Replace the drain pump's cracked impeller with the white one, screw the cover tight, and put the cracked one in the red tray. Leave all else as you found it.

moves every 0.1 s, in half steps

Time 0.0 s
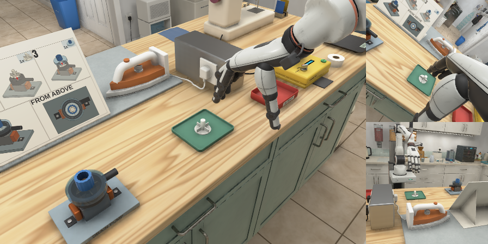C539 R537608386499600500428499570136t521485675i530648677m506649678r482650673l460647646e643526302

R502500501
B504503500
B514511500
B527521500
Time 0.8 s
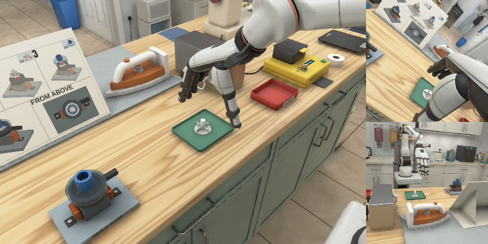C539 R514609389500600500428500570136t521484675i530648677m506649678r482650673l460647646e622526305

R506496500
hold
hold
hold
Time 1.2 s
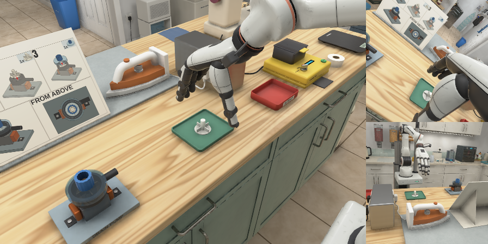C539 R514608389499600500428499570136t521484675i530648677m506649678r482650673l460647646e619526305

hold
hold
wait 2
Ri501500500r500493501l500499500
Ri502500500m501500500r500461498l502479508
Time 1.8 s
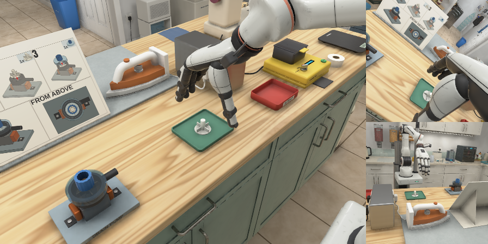C539 R514608389499600500428499570136t521485675i531648677m506649678r482643673l460645647e619526305

Ri503500500m503500500r502417467l507436502
Rr503422431l510414467
Rm502500500r502459431l506439435
Rr501492465l502480444
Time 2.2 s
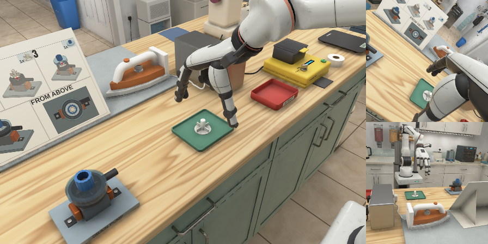C539 R514608389499600500429499570136t521484675i533648677m509649678r485556601l469553600e619526305

Rr501500493l500500474
Rr501500497l502500495
R497500497500502500500t500504501i501493501m500496500r500501494l501501497
R486500491500506500500t500510501i501487501m500490500r500501495
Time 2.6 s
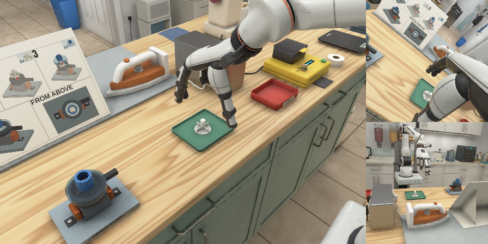C539 R513608388499600500429499571136t521487676i534643678m509646678r486557595l470555586e619526305

R472498483500512500500t500511501i500487500m500488500
R457498476500520500500t500513500i500489500m500488500
R443500468500526500500t500512500i500488500m500488500
R431502460500532500500t500512500i500488500m500488500
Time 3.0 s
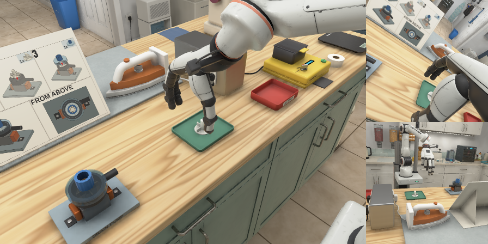C539 R502608382500600500442500582102t522504677i534625678m509629678r486557594l470556585e616525309

R424500455500534500500t500513500i500488500m500488500
R422500455500534500500t500512500i500488500m500488500
R420500454500536500500t500511500i500488500m500488500
R422500455500536500500t500510500i500488500m500488500
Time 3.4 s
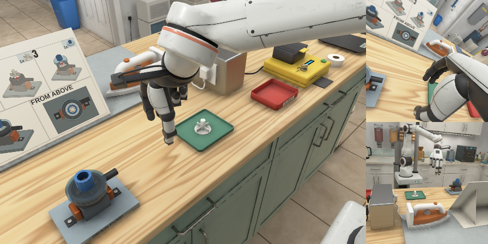C539 R485608373500600501467499594071t522519677i534609678m509613678r486557594l470556585e601525316

R422500455500534500500t500510500i500495500m500488500
R422502455500534500500t500509500i500495500m500495500
R424502455498534499500t500502500m500495500
R422500455497536501500t500503500
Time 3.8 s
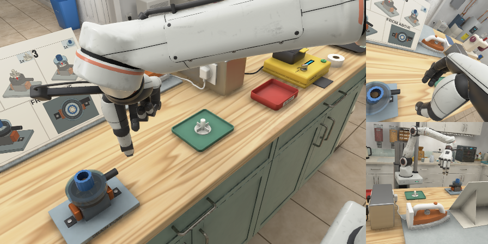C539 R467608363500600501494499600054t522528677i534603678m509604678r486557594l470556585e579529318

R422500455497536501500t500501500i500499500m500499500
R423502457498534499500t500509499i500495499m500497499r500500497l500500498
R429502459498532499500t500502500i500499500m500499500r500500499l501500500
R440500465498528499500i500501500r500500501
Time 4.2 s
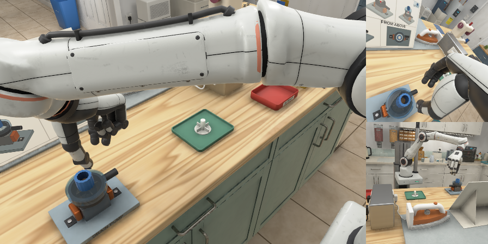C539 R451608353500600501520499598047t522533676i534600678m509602678r486557593l470556584e555542316

R454500473497522501500l500500501
R466500481497514501500
R480500490497508501500
R492500498
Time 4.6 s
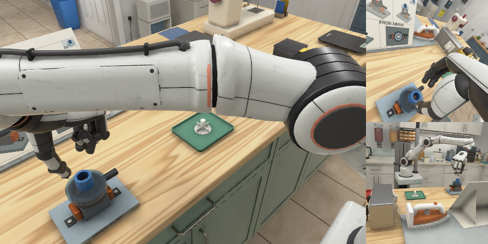C539 R443609349499600501531500595049t521531677i534602678m509602678r486557594l469556585e542553315

hold
R504496501
R504496501500500500500
hold
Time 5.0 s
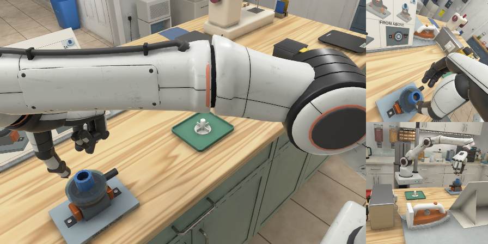C539 R443609349499600500530500595049t521531677i534602678m509602678r486557594l469556585e542553315

hold
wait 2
R506496500
hold
R506496500
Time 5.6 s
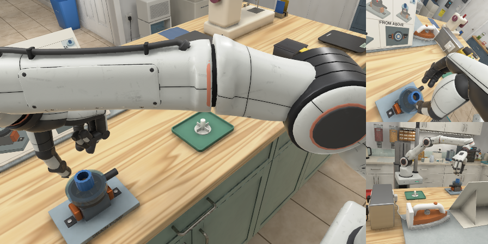C539 R444608349499600500530500595049t521531677i534602678m509602678r486557594l469556585e542553315

hold
hold
R502500501t500501500
R502514501i500499500m500499500
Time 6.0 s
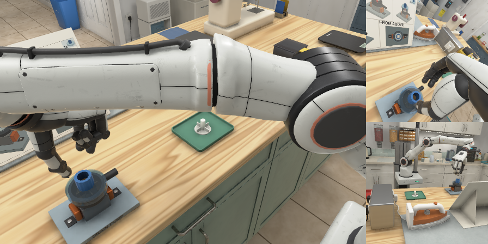C539 R444609349499600500530500595049t521531677i534602678m509602678r486557594l469556585e542553315

R503530499
R503544499
R503550499
R504546499
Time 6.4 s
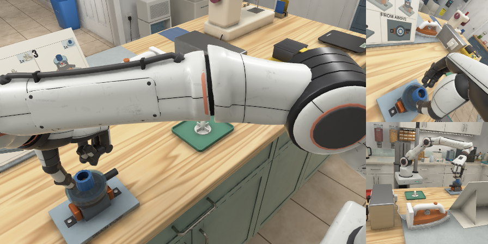C539 R444619349500600500530500595048t521532677i534601678m509601678r486557594l469556585e542553315

R504536499t500503500i500498500m500497500
R504526499t500508500i500492500m500492500
R502522501t500512500i500489500m500488500
R502512501t500503500i500499500m500499500
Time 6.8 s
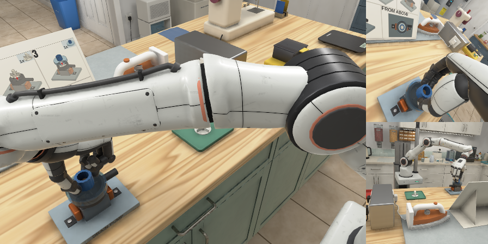C539 R444625349500600500530500595032t521540677i534593678m509593678r486557594l469556585e542553315

Rt501511497i499496499m500495498r500501497l501500498
R504500499t502524492i498490497m500490495r500500496l501501496
Rt503532489i498484496m499484494r500500496
Ri498485495r500500496l501501496
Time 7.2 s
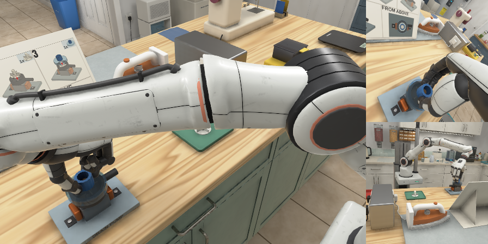C539 R444626349500600500530500595029t522542676i533593678m508592677r486557590l470557581e542553315

Rt503531489i498484495m499484494r500500496l501501497
R504498501500494500500r500501496l501501497
R504498501500468500500r500501496l500501497
R504498501500438500500
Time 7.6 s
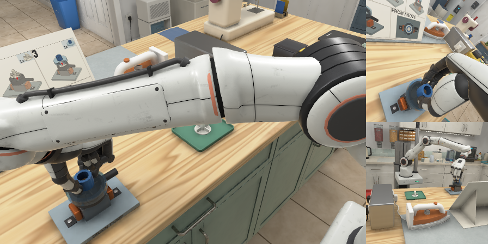C539 R444626349500600500514500599027t524543676i534592677m508591677r486558585l470558576e545550315

R504496501499424502500t501531489r499501496l500501497
R502496501499416502500
R500496500499414502500t493530489i498484495m501489495r499501497l500501497
R498496499499416502500t491530489m501490496r500502498
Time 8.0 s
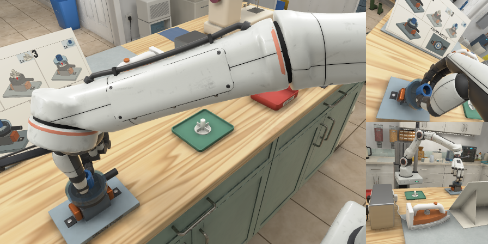C539 R444626349501600500454501589026t527543676i534592677m507589677r486559581l469559573e562537316

R498496499499420504500
R502498501499424504500m501487495r500502499
R502498501499436504500
R502498501499450504500
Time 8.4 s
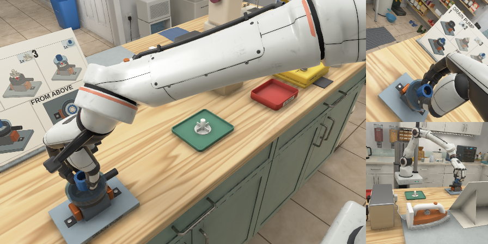C539 R444626349501600501415500553027t521543676i534591677m508592677r486561580l469559572e572532320

R502498501497456503500
R502498501497458501500i498487496m500485494
R500498500497458501500
R500498500497458501500
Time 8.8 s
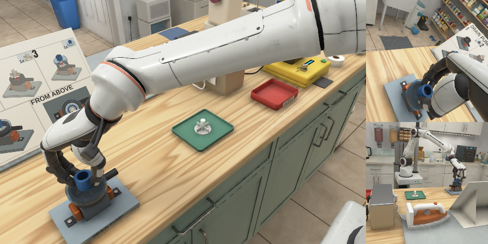C539 R444625349500600502403500523027t521542676i534591677m508592677r486561580l469559572e574531322

R500498500497458501500
R500498500496458501500
R500498500496456501500
R500498500497456501500
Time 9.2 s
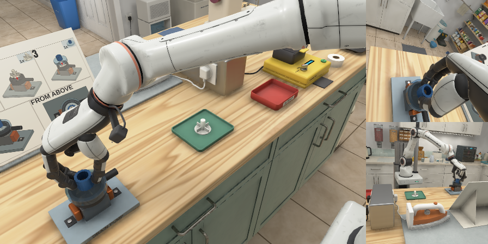C539 R444625349500600502400500490027t521542676i534591677m508591677r486561580l469559572e572533326

R498498499498450499500
R499498497496442499500
R499496497496438501500
R499496497496436499500
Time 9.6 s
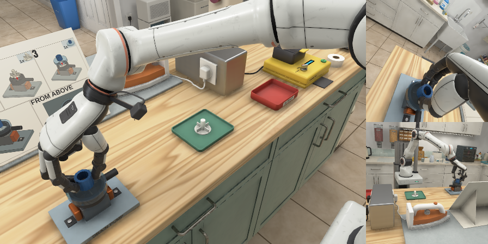C539 R444625350499600502414500449027t521542676i534590677m508591677r486561580l469559572e565537331

R499496497496426499500t501532489i497487496
R499496497496420499500
R499496497497422497500
R499496496497430497500
